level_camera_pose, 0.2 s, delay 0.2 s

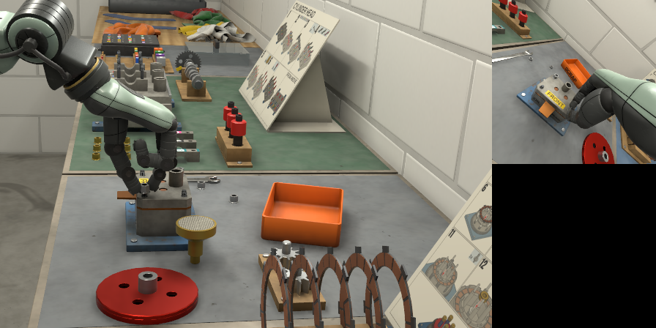R -129 358 982, 6 100 2, 94 -7 33, 0, tips 19 43 148, 21 70 149, 8 52 85, -14 49 75. Camera 452, 2 31 95, 100 -5 0
R468590496506600502594493533000t500500500i500500500m500500500r500500500

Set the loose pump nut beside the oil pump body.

R468589496506600502594493533000t501509497i501491497m500500493r500501495
